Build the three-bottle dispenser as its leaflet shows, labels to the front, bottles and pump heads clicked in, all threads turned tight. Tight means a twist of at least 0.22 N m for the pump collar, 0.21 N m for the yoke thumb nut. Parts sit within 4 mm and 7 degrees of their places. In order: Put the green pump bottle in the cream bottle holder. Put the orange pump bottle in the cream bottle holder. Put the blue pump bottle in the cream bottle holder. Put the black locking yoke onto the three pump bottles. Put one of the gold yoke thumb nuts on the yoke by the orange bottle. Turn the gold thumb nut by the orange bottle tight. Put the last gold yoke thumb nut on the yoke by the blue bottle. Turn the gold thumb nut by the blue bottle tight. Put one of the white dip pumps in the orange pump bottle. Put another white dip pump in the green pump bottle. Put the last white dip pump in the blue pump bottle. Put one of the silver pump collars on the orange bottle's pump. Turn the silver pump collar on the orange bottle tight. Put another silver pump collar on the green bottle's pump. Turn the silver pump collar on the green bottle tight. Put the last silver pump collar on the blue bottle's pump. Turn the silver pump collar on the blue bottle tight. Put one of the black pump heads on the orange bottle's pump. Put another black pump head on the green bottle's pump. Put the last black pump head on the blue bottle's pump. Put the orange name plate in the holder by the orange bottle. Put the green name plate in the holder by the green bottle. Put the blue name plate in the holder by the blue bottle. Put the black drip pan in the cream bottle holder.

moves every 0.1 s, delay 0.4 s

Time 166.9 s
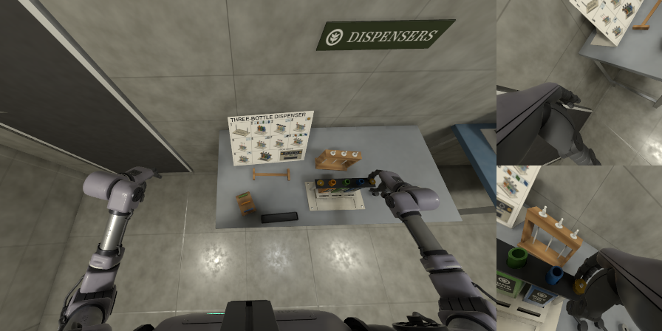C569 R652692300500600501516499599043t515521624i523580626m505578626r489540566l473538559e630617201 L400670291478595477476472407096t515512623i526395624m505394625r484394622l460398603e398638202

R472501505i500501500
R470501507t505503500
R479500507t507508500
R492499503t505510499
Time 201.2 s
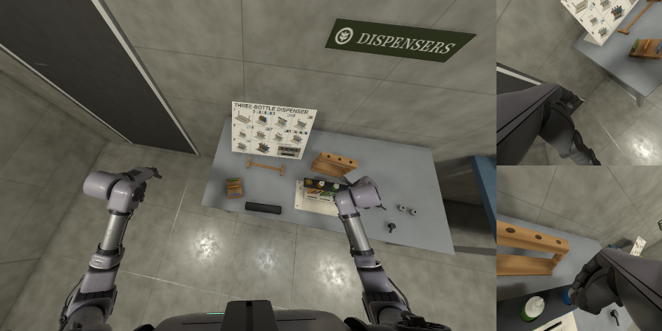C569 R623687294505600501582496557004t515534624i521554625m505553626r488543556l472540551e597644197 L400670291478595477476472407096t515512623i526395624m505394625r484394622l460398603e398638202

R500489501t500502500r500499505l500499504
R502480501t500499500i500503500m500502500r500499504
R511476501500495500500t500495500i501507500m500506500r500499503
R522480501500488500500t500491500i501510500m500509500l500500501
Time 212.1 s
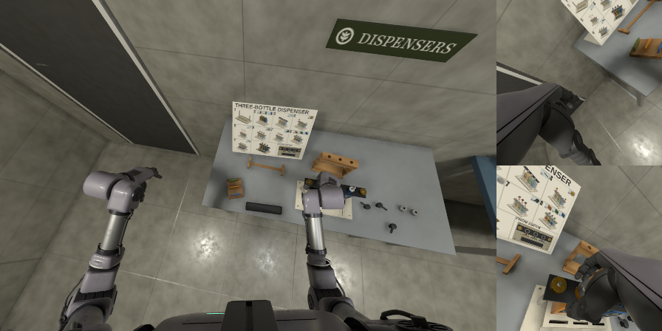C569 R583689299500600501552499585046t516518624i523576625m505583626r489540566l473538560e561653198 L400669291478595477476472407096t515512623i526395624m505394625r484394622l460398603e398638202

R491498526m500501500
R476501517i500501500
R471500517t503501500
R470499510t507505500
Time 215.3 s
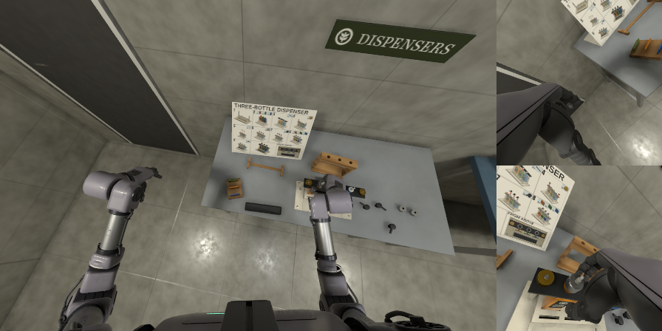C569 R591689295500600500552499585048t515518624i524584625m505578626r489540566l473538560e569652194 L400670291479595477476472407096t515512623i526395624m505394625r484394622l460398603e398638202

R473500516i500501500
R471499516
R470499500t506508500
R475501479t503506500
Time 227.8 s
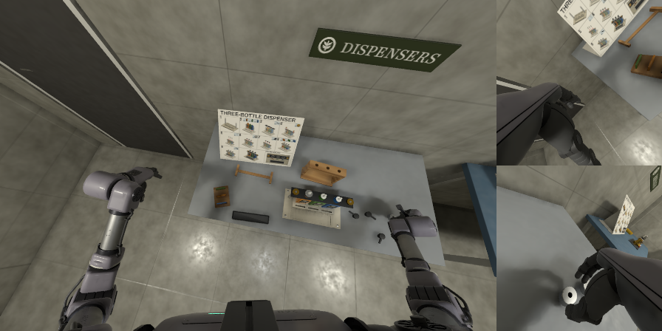C569 R691718264500600499594500534048t515516624i523579625m505578625r489540566l473538559e619629204 L400670291478595477476472407096t515512623i526395624m505394625r484394622l460398603e398638202

Rt500511500i499490500m500490500
Rt500504499i500497499m500498499
Rt502519495i499490498m500491497r500500498l500500498
Rt504535486i499482494m500484493r500500497
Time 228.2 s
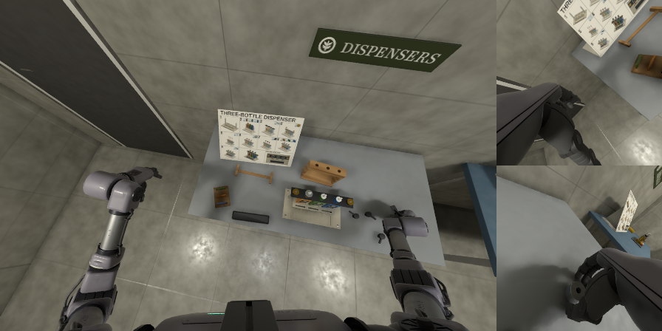C569 R690725265500600500594500534044t515517624i523577625m505576625r489540566l473538559e614633212 L400670291478595477476472407096t515512623i526395624m505394625r484394622l460398603e398638202

Rt505543479i498476492m500478491l500500497
R500498501r500500497
R498488502500499500500i498475491m500478491r500500497l500500498
R495477506500496500500t506538482i498477492m500479491l500500498
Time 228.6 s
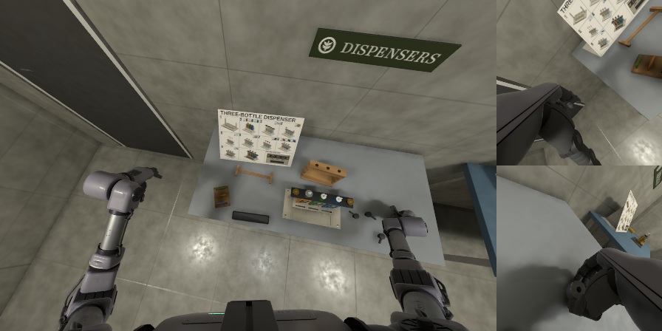C569 R690725265500600500594500534030t515525624i523570625m505570625r489540566l473538559e614633212 L400670291478595477476472407096t515512623i526395624m505394625r484394622l460398603e398638202

R483471517500488500500t505533486i498479494m500482493r500500497l500500498
R469470530500479501500t505528489i499483495m500485494l500500498
R460472536499474502500t504524491i499486496m500487495r500501497l500501498
R459473535499473501500t503521493i499488496m500489496l500501498
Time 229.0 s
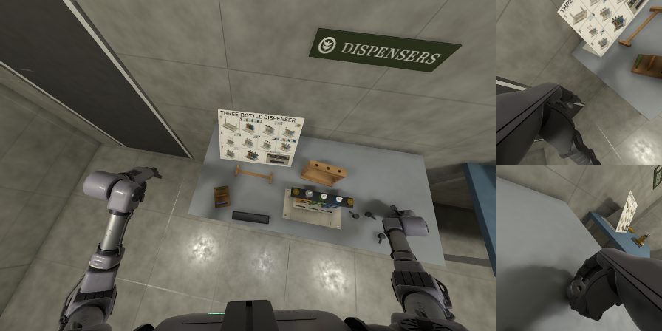C569 R690723265500600500594500534024t514529623i522569625m505568624r489540562l473538556e615632209 L400670291478595477476472407096t515512623i526395624m505394625r484394622l460398603e398638202

R456474532500473501500t502518495i499489497m500490497r500501498l500501498
R452474529499472501500t502516495m500491497r500501499
R450475523499472501500t502517495r500501499l500501499
R448475519500472501500t502520494i499489497m500490497r500502499
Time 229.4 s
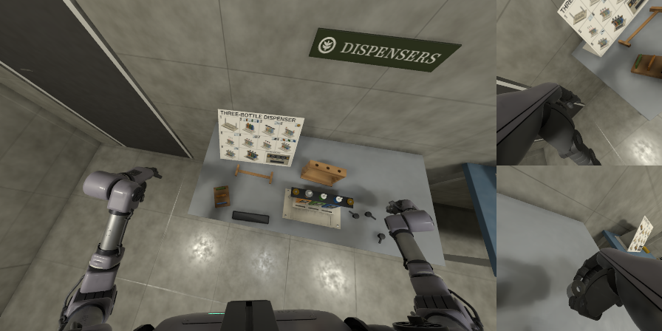C569 R679711276500600499582501558025t515528623i522569625m505568624r489540558l473538553e622626198 L400670291478595477476472407096t515512623i526395624m505394625r484394622l460398603e398638202

R445476514500472501500t502526491i499485496m500487495l500501499
R444477511500473501500t503529489i499484495m500486494
R444477506500474501500t503530489i499483495m500485494
R443477502500473501500
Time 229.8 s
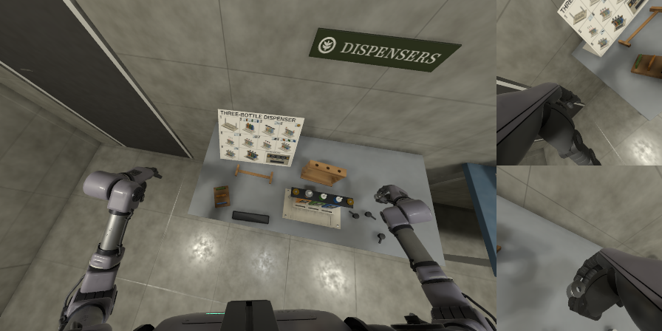C569 R662701287500600498557502582026t515527624i522568625m505568625r488541557l473539552e626620194 L400670291478595477476472407096t515512623i526395624m505394625r484394622l460398603e398638202

R445478497500474501500
R444478494501474501500t503529490i499485496m500486495
R444478491501474501500t503527491i499486496m500487496
R444478489501474502500t503525492i499487497m500488496
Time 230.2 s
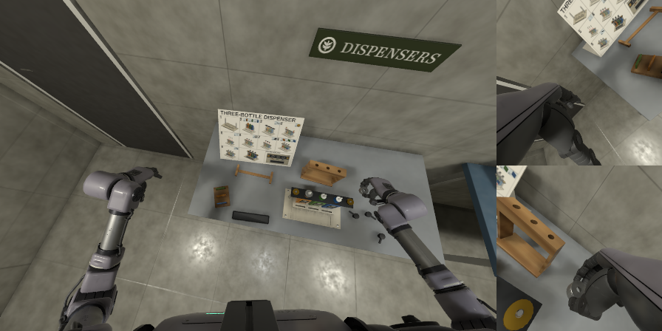C569 R635690292501600498515502599025t515527624i522568625m505567624r488543556l472540551e630613192 L400670291478595477476472407096t515512623i526395624m505394625r484394622l460398603e398638202

R445480488501475502500t502522493i499487497m500489496
R450485489501477502500t502520494i499489497m500490496
R466499492500485501500t502518495m500491496
R484509497500492501500t502516496i499491498m500492497
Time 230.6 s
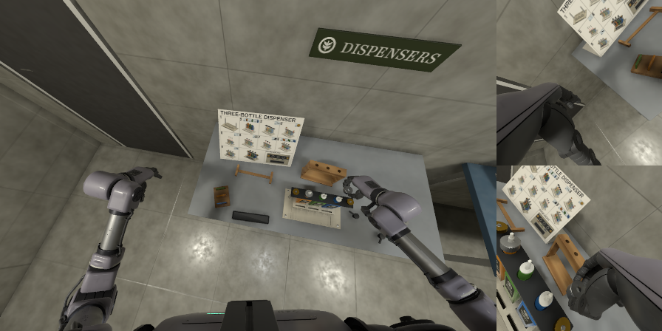C569 R611680290502600499478502597025t515527624i522568625m505567625r488543556l472540551e634607191 L400670291478595477476472407096t515512623i526395624m505394625r484394622l460398603e398638202

R494509500
R499504501t502519495i499491498
Rt501520494i499490497m500491497
Rt501519494
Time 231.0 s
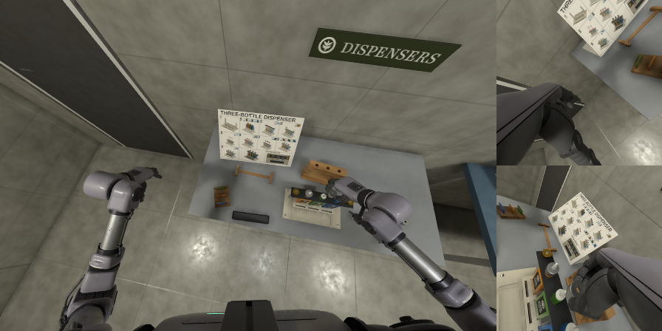C569 R591675285501600500449500586026t515527624i522568625m505567625r488543556l472540551e631611189 L400670291478595477476472407096t515512623i526395624m505394625r484394622l460398603e398638202

R501501501
R501507501
R500514500500500501500t502521493i499489497m500490496
R499518500t503523493i499488497m500489496
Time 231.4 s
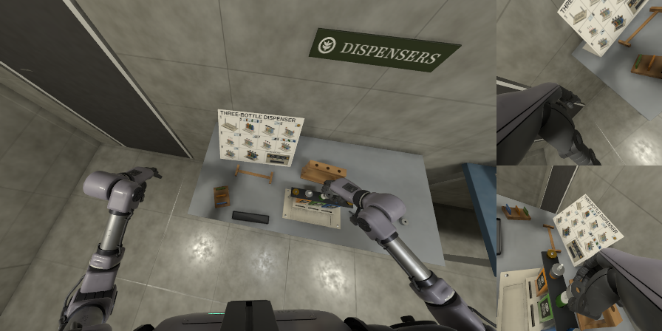C569 R589677285500600500446500584026t515526624i522568626m505567625r488543556l472540551e627617188 L400670291478595477476472407096t515512623i526395624m505394625r484394622l460398603e398638202

R500518500
R500514500t503524493
R500510500t502523493
R500507500
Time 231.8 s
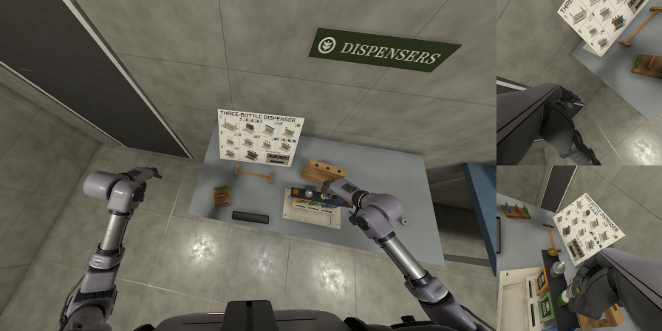C569 R589680285499600500446500584026t514526624i522568625m505567625r488543556l472540551e624620187 L400670291478595477476472407096t515512623i526395624m505394625r484394622l460398603e398638202

R500507500500502500500t502521494i499488497
R501504500500508500500
R500502500500516500500t502520494i499489497m500490496
R500502500500526499500t502519494i499490497
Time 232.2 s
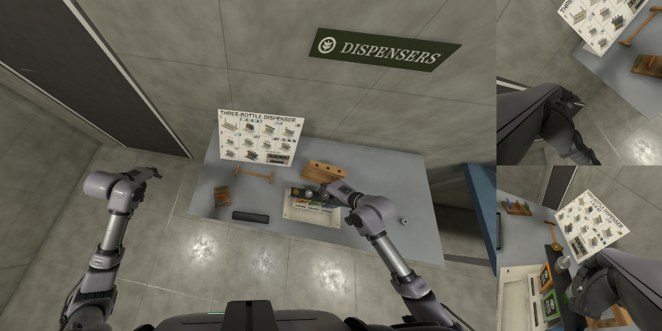C569 R589687285499600500446499584026t515527624i522568625m505567625r488543556l472540551e618626186 L400670291478595477476472407096t515512623i526395624m505394625r484394622l460398603e398638202

R500502500500533499500m500491497
R500502500500536500500
R500502499500535500500t503523493i499489497m500490496
R500502499500528499500t503526492i499488497m500488496
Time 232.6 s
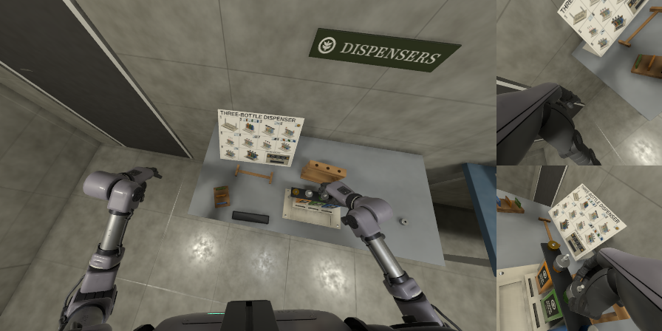C569 R589688285499600500457499590026t515526624i522567625m505567625r488543556l472540551e613630184 L400670291478595477476472407096t515512623i526395624m505394625r484394622l460398603e398638202

R500501500499519499500t503526491i499487496m500488495
R500501500499509500500
R500502499500504500500t503525492
hold
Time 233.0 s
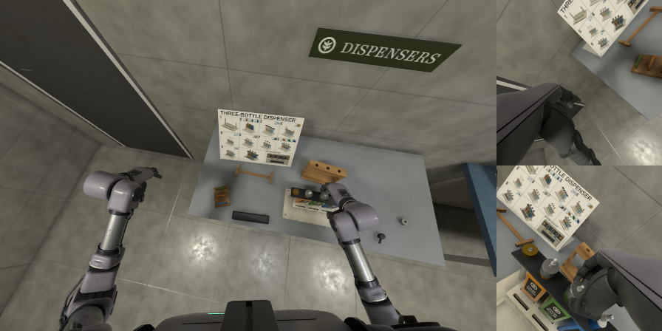C569 R589688285499600501504499600026t515526624i522567625m505567625r488543556l472540551e593641179 L400670291478595477476472407096t515512623i526395624m505394625r484394622l460398603e398638202

hold
R500500500t504524493i499489497m500489496
hold
hold
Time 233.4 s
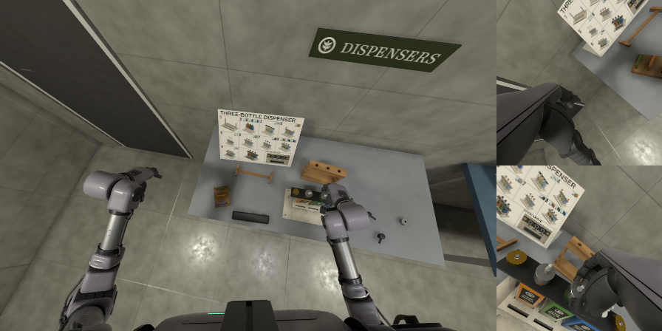C569 R589688285499600501522500598025t514526624i522567625m505567624r488543556l472540551e585645180 L400670291478595477476472407096t515512623i526395624m505394625r484394622l460398603e398638202

hold
Rt503521494i499490498m500490497
Rt501509498i500496499m500496499
Rt500499500i500500499m500500499
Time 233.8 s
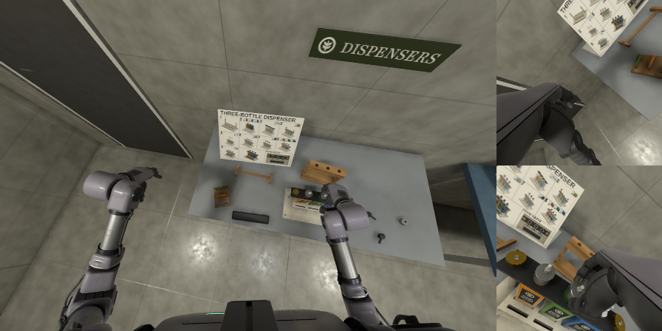C569 R589688285499600501522500597026t515526624i522567625m505567625r488543556l472540551e584645180 L400670291478595477476472407096t515512623i526395624m505394625r484394622l460398603e398638202

Ri500501500m500501500
Rt500499500
Ri500501500m500501500
Rt500498500i500502500m500502500
Rt500494500i501506500m500506500r500499502l500499502
Rt501492500i501507500m500509500r500498506l500499504
Rt501494500m500506500r500497507l500499504
Rt500498500i500502500m500502500r500498506l500499505
Rr500499504l500499504
R499500499r500500503l500499504
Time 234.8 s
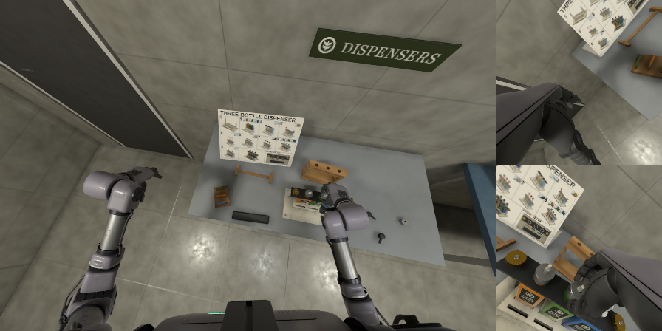C569 R589688285499600500522500597034t514522624i523571625m505571625r488543556l472540551e584645180 L400670291478595477476472407096t515512623i526395624m505394625r484394622l460398603e398638202

R486502496
R471504491
R485503490499499500500
R516502490m500498500
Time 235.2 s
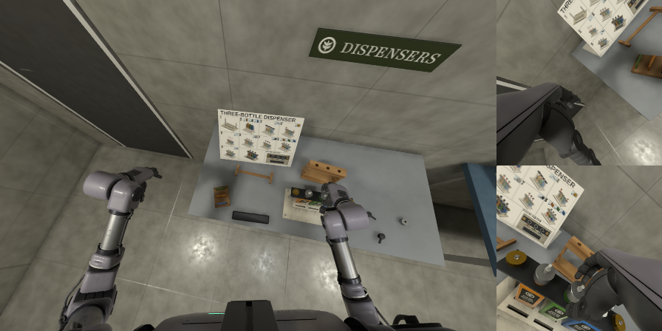C569 R589688285499600501522500597045t515517624i523577625m505577625r489540564l473538557e584645180 L400670291478595477476472407096t515512623i526395624m505394625r484394622l460398603e398638202

R538500491500500499500
R541501489m500492499
R529501504m500492499
R514500527i499491500m500498500
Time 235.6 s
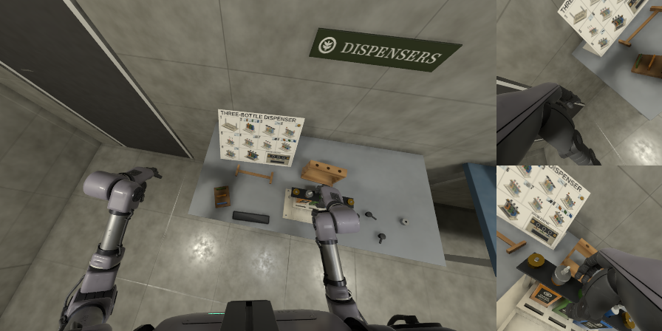C569 R582689283499600501522500597045t515517624i523576625m505578625r489540566l473538559e573647177 L400670291478595477476472407096t515512623i526395624m505394625r484394622l460398603e398638202

R494499532i500498500m500501500
R478499518
R470501506
R467500507t505503500
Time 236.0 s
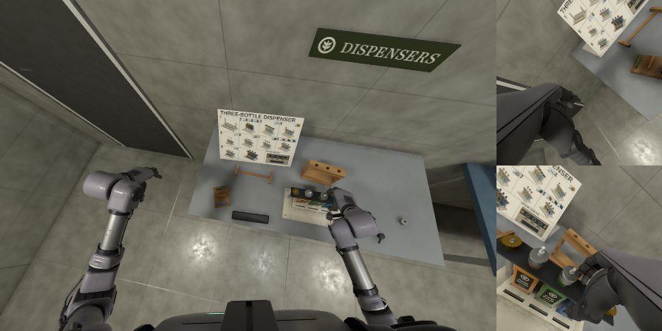C569 R596689281500600500522500598045t515517624i523578625m505576625r489540566l473538559e596638176 L400670291479595477476472407096t515512623i526395624m505394625r484394622l460398603e398637202

R471499495t507507500
R480500475t504506500
R502501469t501501500
R523500482t499500500
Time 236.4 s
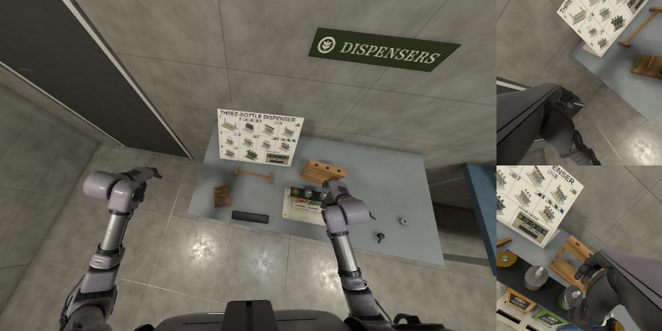C569 R590689289500600499522501598050t510511624i523576626m505576625r489540566l473538559e583647185 L400670291478595477476472407096t515512623i526395624m505394625r484394622l460398603e398638202

R537499492
R541501490m500491499
R530502504m500492498
R514501526i499492499m500498499
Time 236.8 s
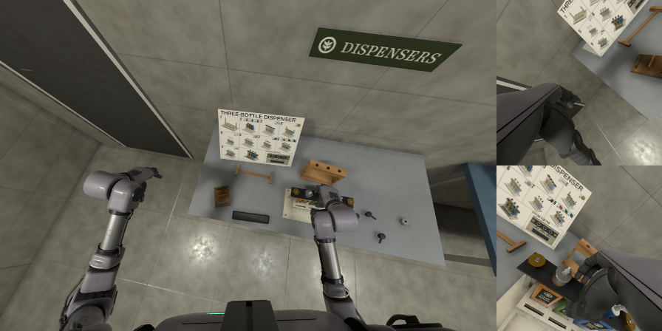C569 R582690282500600500522500598044t516518624i523576626m505578626r489540566l473538559e573647178 L400670291478595477476472407096t515512623i526395624m505394625r484394622l460398603e398638202

R493499531i500498500
R478499517m500501501
R470501507i500501500m500501501
R468500508t505503500
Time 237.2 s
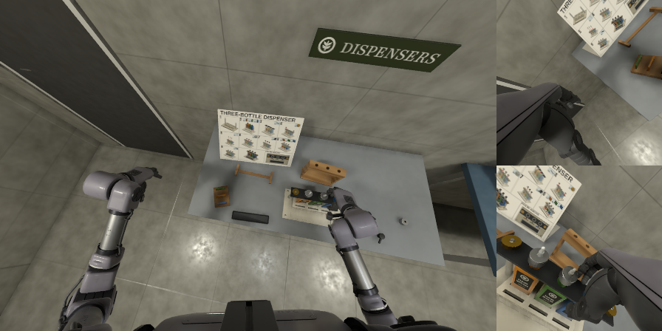C569 R595690280500600500522500598046t515518624i523580626m505577625r489540566l473538559e596638176 L400670291479595477476472407096t515512623i526395624m505394625r484394622l460398603e398638202

R471499495t506507500
R480500474t503506500
R501501469t500501500
R523500483
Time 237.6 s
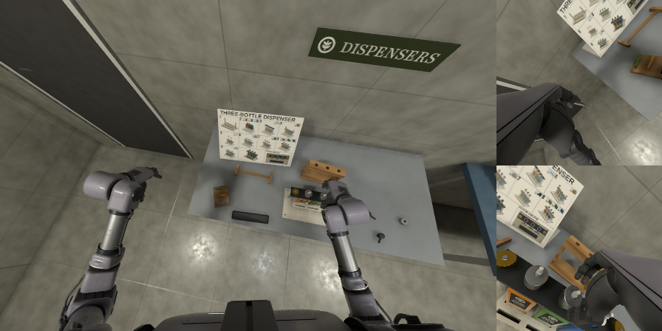C569 R590690289500600499522501598050t510511624i523576625m505576625r489540566l473538559e583647185 L400670291478595477476472407096t515512623i526395624m505394625r484394622l460398603e398638202

R538499492
R541501489m500492498
R529502504m500492498
R514501527i499492500m500498500
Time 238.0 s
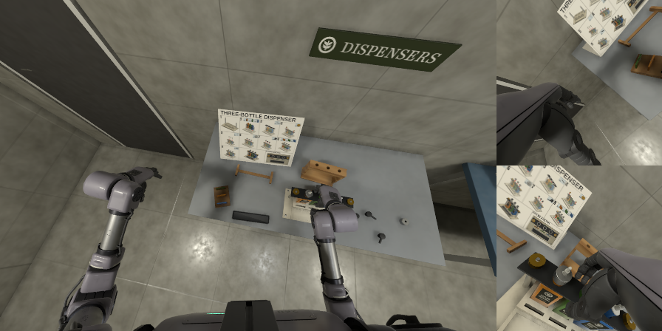C569 R581690283500600500522500598043t516518624i523576625m505576626r489540566l473538559e572647178 L400670291478595477476472407096t515512623i526395624m505394625r484394622l460398603e398638202

R494499532i500497500
R478499518i500499500m500502500
R470501506m500501500
R468500508i500501500
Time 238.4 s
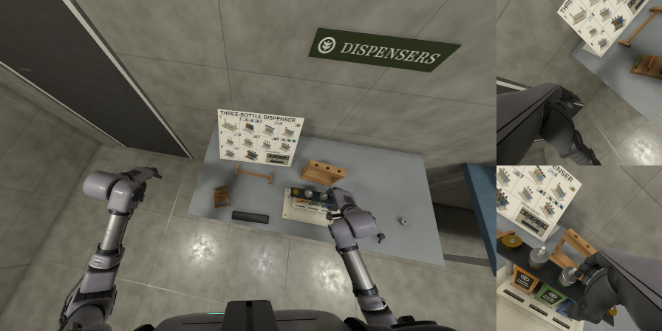C569 R596690281500600500522500598044t515518624i523578625m505576625r489540566l473538559e596638176 L400670291479595477476472407096t515512623i526395624m505394625r484394622l460398603e398637202

R477499509t506507500
R492499504t503506500
R500500499t501502500
Rt499500500
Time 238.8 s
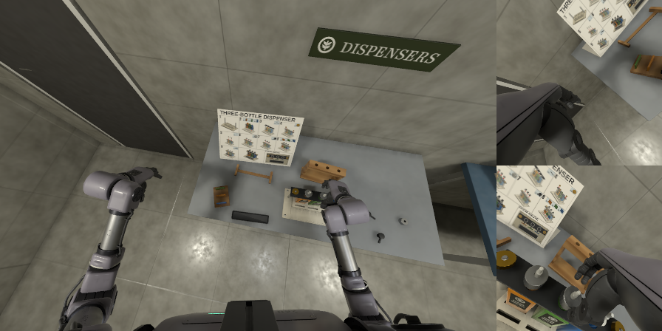C569 R590690289500600499522501598050t510511624i523576625m505576625r489540566l473538559e583647185 L400670291478595477476472407096t515512623i526395624m505394625r484394622l460398603e398638202

R499500499t499499500
R494500486
R488500470
R501501470
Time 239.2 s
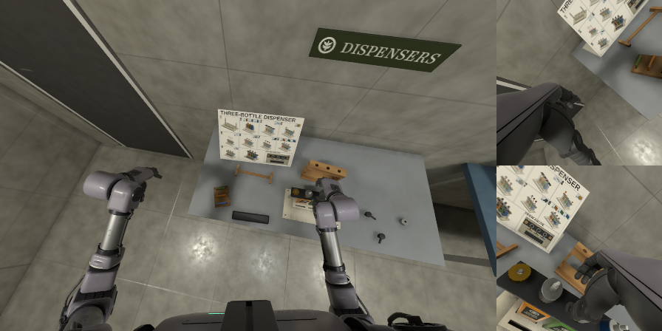C569 R584689291500600500522500598043t516518624i523576625m505576625r489540566l473538559e574650187 L400670291478595477476472407096t515512623i526395624m505394625r484394622l460398603e398638202

R523501483
R538499492
R541501489m500492498
R529502504m500492498
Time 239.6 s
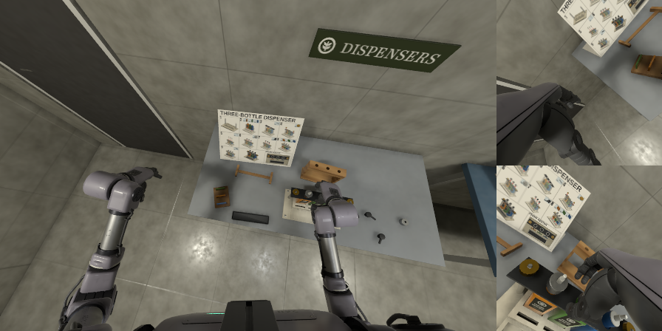C569 R581689285500600500522500598044t515517624i523576625m505576625r489540566l473538559e570648181 L400670291478595477476472407096t515512623i526395624m505394625r484394622l460398603e398638202

R514501527i499491500m500498500
R494499532i500497500m500500501
R478499517i500499500
R470501506i500501500m500501500
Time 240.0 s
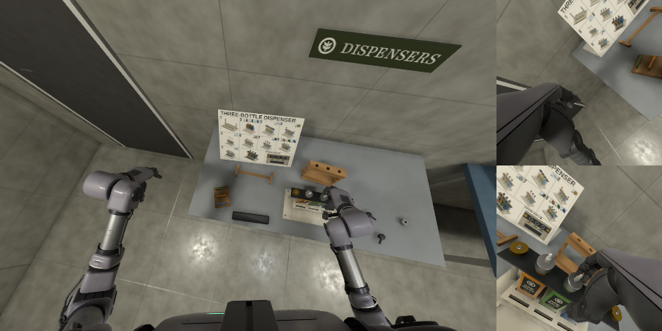C569 R591689281500600501521499598049t515517624i524584626m505579626r489540566l473538559e592640174 L400670291479595477476472407096t515512623i526395624m505394625r484394622l460398603e398638202

R468500507t505503500
R471499495t506507500
R479499475t503506500
R501501470t500501500
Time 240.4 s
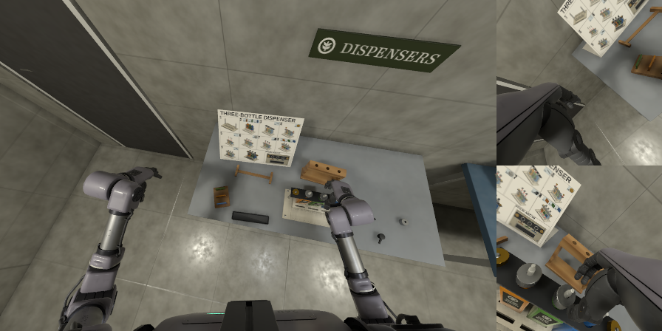C569 R593690289500600500522500598046t511514624i523575625m505576626r489540566l473538559e588645184 L400670291478595477476472407096t515512623i526395624m505394625r484394622l460398603e398638202

R523501483
R538499491
R542501489m500492499
R529502505m500492498
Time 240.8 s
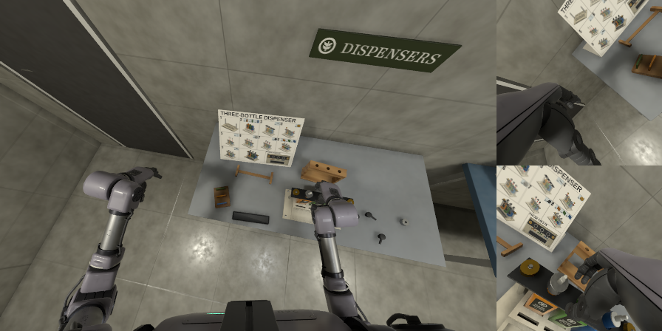C569 R581689285500600500522500598044t516518624i523576625m505576625r489540566l473538559e570648181 L400670291478595477476472407096t515512623i526395624m505394625r484394622l460398603e398638202

R513501527i499491499m500498499
R493499531i500498500
R478499517m500502501
R471501507m500501501
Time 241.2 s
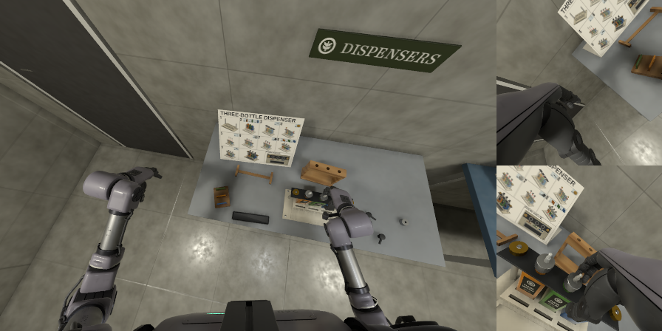C569 R591689281500600501521499598049t515518624i524584626m505579626r489540566l473538559e592640174 L400670291479595477476472407096t515512623i526395624m505394625r484394622l460398603e398638202

R468500507
R471499494t506508500
R479499475t504507500
R501501470t501502500
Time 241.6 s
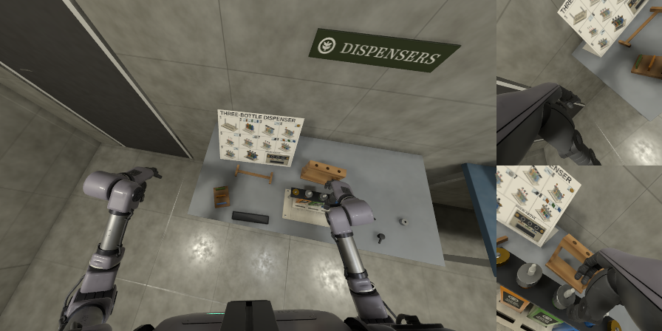C569 R593690289500600500522500598047t511514624i523576625m505576625r489540566l473538559e588645184 L400670291478595477476472407096t515512623i526395624m505394625r484394622l460398603e398638202

R523501482t499500500
R538500491t499499500
R543501489t499499500m500493499
R530501504m500492498
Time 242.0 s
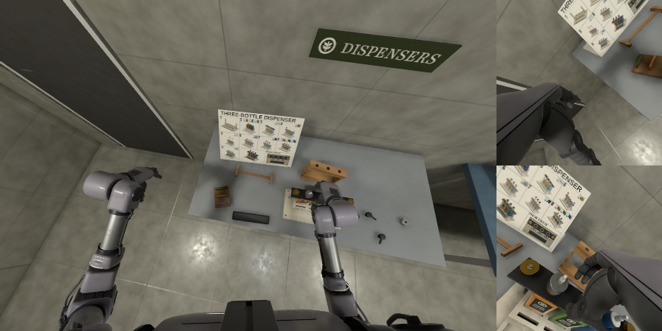C569 R581689285500600500522500598043t516518624i523576626m505576625r489540566l473538559e571648181 L400670291478595477476472407096t515512623i526395624m505394625r484394622l460398603e398638202

R513501527i499492499m500498499
R494500531i500498500
R478499517m500501501
R470500507i500501500
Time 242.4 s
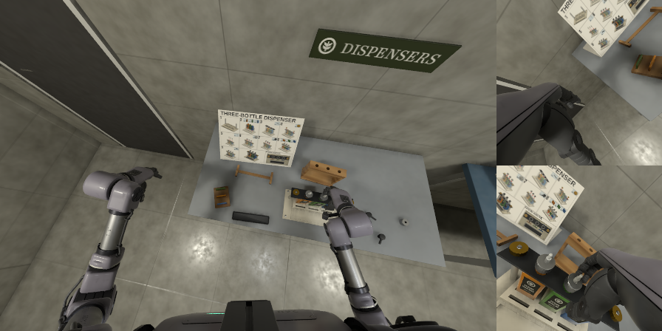C569 R593690280500600500521500598047t515518624i524583626m505577626r489540566l473538559e592640174 L400670291479595477476472407096t515512623i526395624m505394625r484394622l460398603e398638202

R468500508
R479500503501492501500t511505501
R499500494500482500500t508508500
R514501485500474499500t502502500
